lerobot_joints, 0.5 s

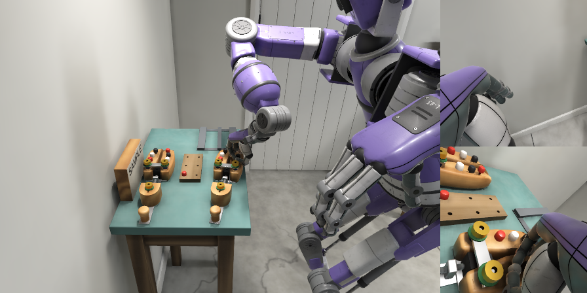R joints 128 11 -123 124 -111 100 -11, 391 -72 40, 4 -4 -100, 61 -79 6, 3, tips 18 33 106, 18 59 108, 6 45 63, -10 43 56. L joints 130 120 -55 129 101 -92 21, 268 441 332, 0 0 -100, -98 -18 0, 96, tips 15 12 123, 21 -106 124, 4 -106 125, -13 -107 122. Torso joints 371. Base. Camera 438 709 573, 1 -85 -52, -100 -1 0
{"right_j1.pos": 127.7, "right_j2.pos": 10.8, "right_j3.pos": -122.5, "right_j4.pos": 124.3, "right_j5.pos": -111.1, "right_j6.pos": 99.8, "right_j7.pos": -11.2, "right_grip.pos": 3, "right_thumb_x.pos": 17.8, "right_thumb_y.pos": 33.4, "right_thumb_z.pos": 106.0, "right_index_x.pos": 18.2, "right_index_y.pos": 58.5, "right_index_z.pos": 108.0, "right_middle_x.pos": 6.4, "right_middle_y.pos": 44.6, "right_middle_z.pos": 62.6, "right_ring_x.pos": -10.4, "right_ring_y.pos": 42.8, "right_ring_z.pos": 55.7, "left_j1.pos": 130.2, "left_j2.pos": 119.9, "left_j3.pos": -54.7, "left_j4.pos": 128.7, "left_j5.pos": 101.4, "left_j6.pos": -92.1, "left_j7.pos": 21.0, "left_grip.pos": 100, "left_thumb_x.pos": 15.1, "left_thumb_y.pos": 12.0, "left_thumb_z.pos": 123.1, "left_index_x.pos": 21.1, "left_index_y.pos": -105.7, "left_index_z.pos": 124.2, "left_middle_x.pos": 4.0, "left_middle_y.pos": -106.2, "left_middle_z.pos": 125.3, "left_ring_x.pos": -12.5, "left_ring_y.pos": -106.9, "left_ring_z.pos": 121.5, "t1.pos": 371.1, "forward.pos": 0.0, "left.pos": 0.0, "turn_left.pos": 0.0}

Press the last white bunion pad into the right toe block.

{"right_j1.pos": 127.1, "right_j2.pos": 10.2, "right_j3.pos": -123.1, "right_j4.pos": 123.6, "right_j5.pos": -111.5, "right_j6.pos": 99.9, "right_j7.pos": -11.0, "right_grip.pos": 0, "right_thumb_x.pos": 20.0, "right_thumb_y.pos": 54.4, "right_thumb_z.pos": 94.1, "right_index_x.pos": 23.2, "right_index_y.pos": 37.5, "right_index_z.pos": 93.9, "right_middle_x.pos": 6.4, "right_middle_y.pos": 44.8, "right_middle_z.pos": 63.4, "right_ring_x.pos": -10.4, "right_ring_y.pos": 42.4, "right_ring_z.pos": 55.7, "left_j1.pos": 130.2, "left_j2.pos": 119.8, "left_j3.pos": -54.7, "left_j4.pos": 128.7, "left_j5.pos": 101.4, "left_j6.pos": -92.2, "left_j7.pos": 21.0, "left_grip.pos": 100, "left_thumb_x.pos": 15.1, "left_thumb_y.pos": 12.0, "left_thumb_z.pos": 123.1, "left_index_x.pos": 21.1, "left_index_y.pos": -105.7, "left_index_z.pos": 124.2, "left_middle_x.pos": 4.0, "left_middle_y.pos": -106.2, "left_middle_z.pos": 125.3, "left_ring_x.pos": -12.5, "left_ring_y.pos": -106.9, "left_ring_z.pos": 121.5, "t1.pos": 370.8, "forward.pos": 0.0, "left.pos": 0.1, "turn_left.pos": 0.0}
